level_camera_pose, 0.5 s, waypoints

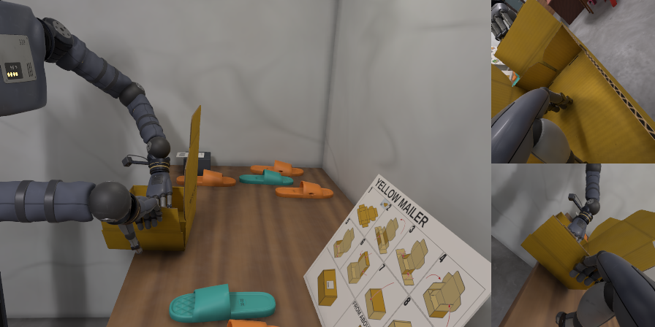R -221 425 847, 16 93 34, -7 -33 94, 58, tips 15 11 125, 21 83 125, 4 83 125, -12 84 122, -28 85 109. L -241 514 1148, 16 99 -2, -3 2 100, 96, tips 15 12 122, 21 -105 124, 4 -106 125, -12 -107 122, -28 -105 102. Base. Camera 529, 1 28 96, 100 -4 0
R445606462516593534493467594058t500500500i500500500m500500500r500500500l500500500 L440629537516599498497502600096t500500500i500500500m500500500r500500500l500500500 B500500500

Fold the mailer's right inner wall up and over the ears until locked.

R445598479516593534493466594058 L439630537516599498497503600088t502496501i500499500m500502500
